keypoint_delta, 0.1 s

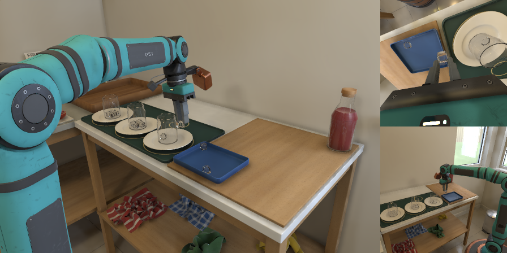R -39 357 895, 10 99 -4, -65 10 75, 21. Camera 500, -2 40 92, 100 4 0

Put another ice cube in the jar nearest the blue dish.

R462484567498498494502500485
